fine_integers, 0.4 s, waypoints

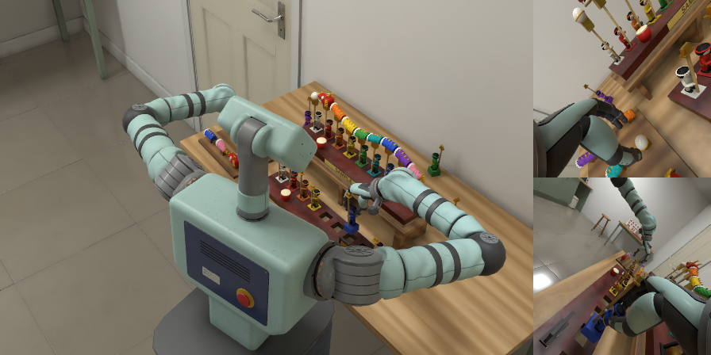R 418 -10 137, -5 14 -99, 23 97 13, 14, tips 13 26 104, 20 53 105, 6 53 104. L 525 429 105, -4 0 -100, -95 31 4, 42, tips 12 -12 105, 20 -67 105, 6 -67 106. Base. Camera -689 -624 1381, 57 47 -67, 63 -78 -2
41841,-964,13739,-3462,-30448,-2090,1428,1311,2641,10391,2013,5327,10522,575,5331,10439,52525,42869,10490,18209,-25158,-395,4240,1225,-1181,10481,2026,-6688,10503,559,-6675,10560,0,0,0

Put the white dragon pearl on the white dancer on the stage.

41886,-712,11654,-3552,-30437,-2302,122,1363,3288,10200,1950,4990,10515,567,4989,10314,53504,43451,7983,18236,-25313,-549,4224,1229,-1183,10485,2022,-6571,10491,556,-6671,10564,14,-65,8
